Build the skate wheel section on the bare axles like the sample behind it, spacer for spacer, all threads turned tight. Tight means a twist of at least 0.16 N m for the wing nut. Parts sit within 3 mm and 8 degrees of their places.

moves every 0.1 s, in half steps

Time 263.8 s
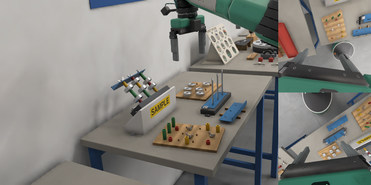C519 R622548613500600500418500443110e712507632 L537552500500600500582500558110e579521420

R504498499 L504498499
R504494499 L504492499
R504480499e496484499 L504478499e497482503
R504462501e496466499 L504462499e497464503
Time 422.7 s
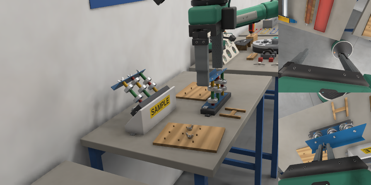C519 R590599630500600500437500422015e682532642 L530537389500600500542500591110e607506340

R518500549500440500500
R509500522502466499500
hold
hold
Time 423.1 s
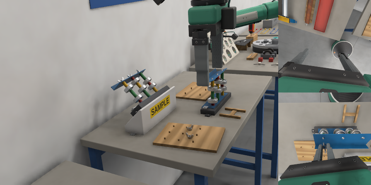C519 R593600637500600500462500408015e684533642 L530537389500600500542500591110e607506340

hold
R513500496
R523504493
R529508491
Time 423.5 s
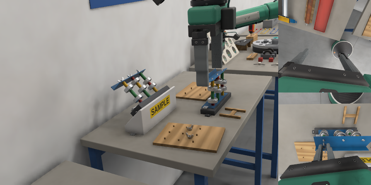C519 R595600636500600500462500408015e686534642 L530537389500600500542500591110e607506340

R525512492
R517512495
R510512497
R504512499
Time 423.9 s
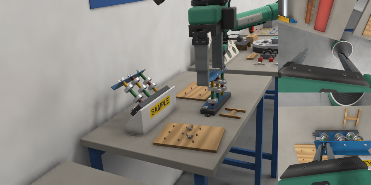C519 R598603635500600500462500408015e689535642 L530537389500600500542500591110e607506340

R502512499
R502508499
Re494496500
hold
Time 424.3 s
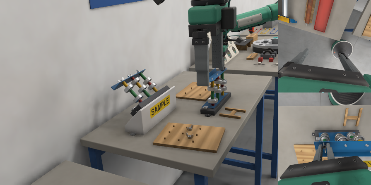C519 R598605635500600500462500408015e689535642 L530537389500600500542500591110e607505340

hold
R502508499
R502512499500504500500
R502512499500522500500
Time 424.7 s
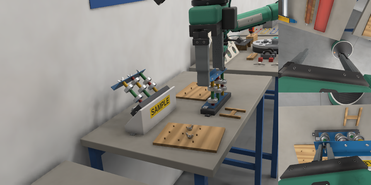C519 R598605635500600501459501409015e689535642 L531537389500600500542500591110e607505340

R502510499498548501500
R504508499498578501500
R504506499498602501500e496500499
R504506499500614500500
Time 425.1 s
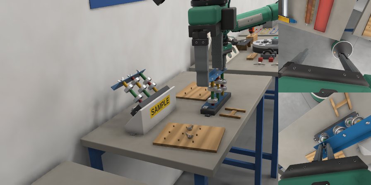C519 R598605635500600500415500448015e689535642 L530537389500600500542500591110e606505340

R503504497500616500500
R503502497498616501500e496494499
R503500497498614501500
R501496497497600499500
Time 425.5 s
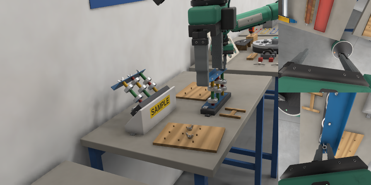C519 R598605635500600500404500527015e689534642 L530537389500600500542500591110e607506340

R501492497500580500500
R501492497500548500500
hold
hold
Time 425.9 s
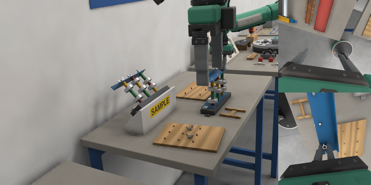C519 R598605635500600500415500553015e689534642 L530537389500600500542500591110e607506340

hold
R503492497500500500529
hold
hold
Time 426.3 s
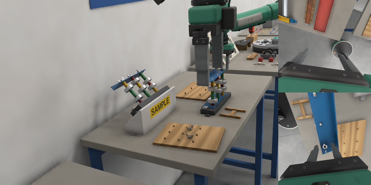C519 R598603635500600500415500553044e689534642 L530537389500600500542500591110e607505340

hold
R503492501
R504478501
R514468491
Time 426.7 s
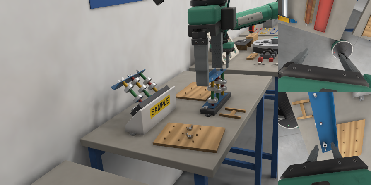C519 R598602635500600500415500553044e690534642 L530537389500600500542500591110e607506340

R529472480
R539484471
R540500468
R529518472
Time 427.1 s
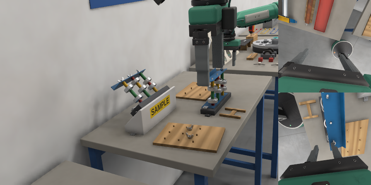C519 R606599629500600500415500553044e696534642 L530537389500600500542500591110e607506340

R510534480
R490532488
R474516491
R468502499e465490501
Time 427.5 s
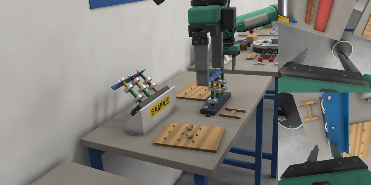C519 R603604626500600500415500553044e693535642 L530537389500600500542500591110e606505340

R469498514
R480498529
R496498541
R516498543
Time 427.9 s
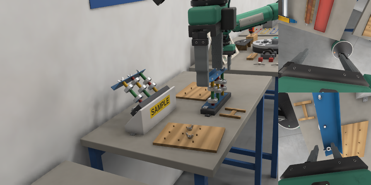C519 R599604631500600500415501553044e690534642 L530537389500600500542500591110e607506340

R532498540
R542500527
R544500505
R536500482
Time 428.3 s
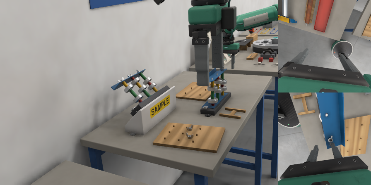C519 R606604636500600500415500553045e697535642 L530537389500600500542500591110e607506340

R524500469
R506498458
R485498452
R470500459
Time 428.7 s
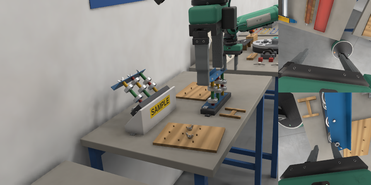C519 R606604628500600500416500554044e698535642 L531537389500600500543500591110e607506340

R463500476e454490502
R464498499
R469498516
R482498531
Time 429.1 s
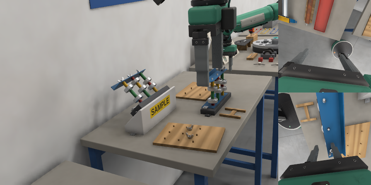C519 R599605628501600500416501554043e690534642 L530537389500600500542500591110e606505340

R501498544
R521498546
R533500540
R541500523
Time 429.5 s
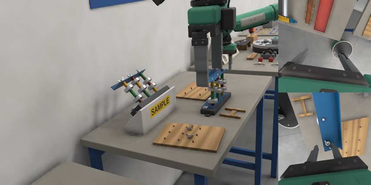C519 R603605636500600500415500553044e693535642 L530537389500600500542500591110e607505340

R542500499
R535498478
R521498466
R501498458
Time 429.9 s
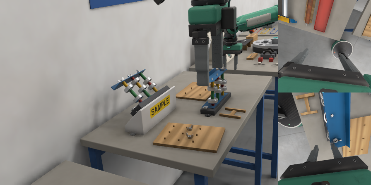C519 R608605633500600500416500554044e700536642 L530537389500600500542500591110e607505340

R481500454
R469500462e454490502
R462498480
R465498503
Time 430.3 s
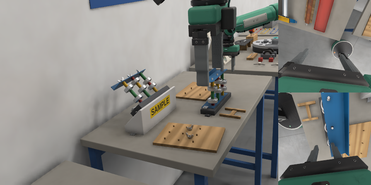C519 R603605626500600500416500554044e692534642 L530537389500600500542500591110e606505340

R472498519
R488498535
R506500546
R523500545
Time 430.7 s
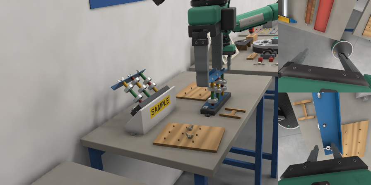C519 R599605632500600500415500553044e690534642 L530537389500600500542500591110e607505340

R534500535
R541500517
R542500495
R532498475
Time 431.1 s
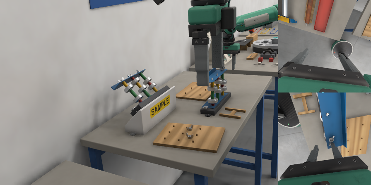C519 R607605635500600500415500553044e698535642 L530537389500600500542500591110e607505340

R518498463
R497498457
R478500457
R466500465e454490502
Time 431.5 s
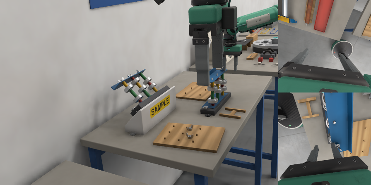C519 R606605627500600500416500554044e697536642 L530537389500600500542500591110e606505340

R462498485
R467496508
R474498523
R491500537
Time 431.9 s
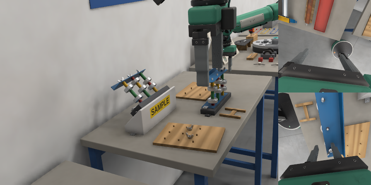C519 R599605629501600500415501553043e689534642 L530537389500600500542500591110e606505340

R510500545
R513500540
R496502520
R487504504
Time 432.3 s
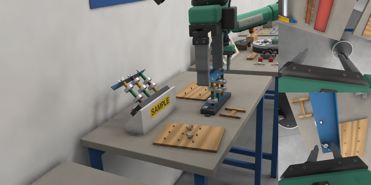C519 R599606635500600500415500553044e690535642 L531537389500600500542500591110e607506340

R491502497
hold
hold
hold
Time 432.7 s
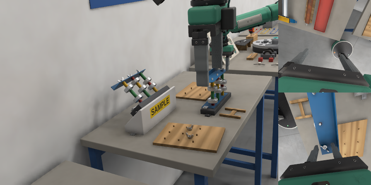C519 R598606635500600500415500553044e689535642 L530537389500600500542500591110e607506340

hold
R500498500500500500460
R500498500500500500460
R502498499500500500460
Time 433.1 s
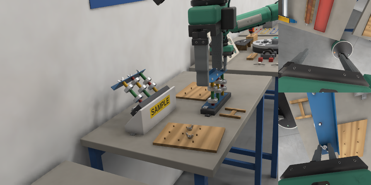C519 R598606635500600500415500553015e689535642 L530537389500600500542500591110e607506340

R503500501501500502478
hold
hold
R503498501500508500500
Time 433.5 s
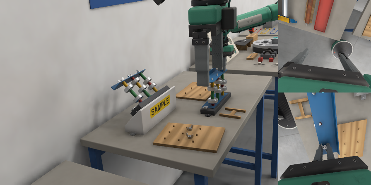C519 R598606635500600500416500554014e689535642 L530537389500600500542500591110e607506340

R503498501500542500500
R503498501500580500500e494498500
R502498499500598500500
R504498499500602500500
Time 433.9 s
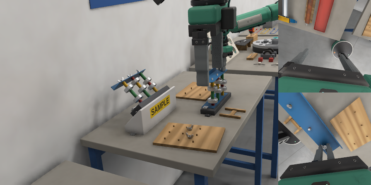C519 R598606635500600500458500591014e689535642 L530537389500600500542500591110e607505340

R504498499500602500500e496496499
R504498499500602500500
R504498499500602500500
R504498499500602500500
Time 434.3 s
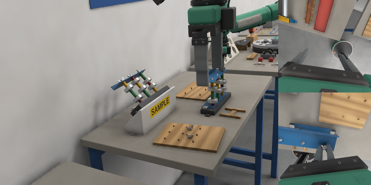C519 R598606635500600500531500595014e689535642 L530537389500600500542500591110e607506340

R504498499500602500500e494498500
R504498499500600500500
R504498499500588500500
R504498499500570500500
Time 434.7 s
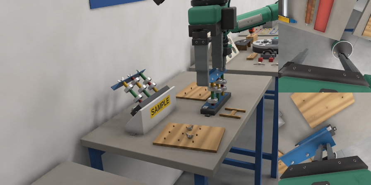C519 R598606635500600500582500557016e689535642 L530537389500600500542500591110e607505340

R502498499498542501500
hold
hold
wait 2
R500498500500510500511
